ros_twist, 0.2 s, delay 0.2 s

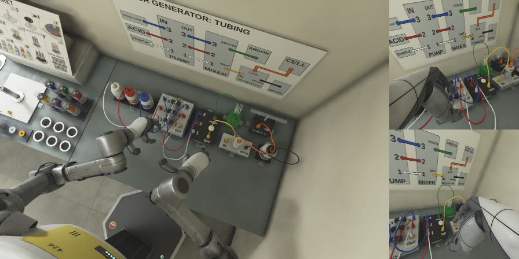R 521 -88 258, 25 30 -92, 87 -49 7, 26, tips 14 22 134, 17 80 135, 7 47 81, -11 43 71. L 512 87 219, 8 -39 -92, -98 -17 -2, 26, tips 14 -21 134, 16 -80 135, 7 -47 80, -11 -44 71. Base. Camera 399 -164 1231, 20 12 -97, 50 -87 0

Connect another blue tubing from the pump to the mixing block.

finished: true
